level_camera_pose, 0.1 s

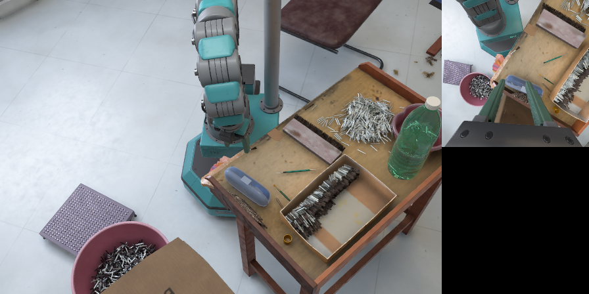R -41 970 679, 6 99 16, 91 1 -41, 45. Camera 1134, -7 82 57, 100 9 0
R490743420506599516591501459045

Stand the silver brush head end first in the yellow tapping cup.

R489750424515596524581501441022
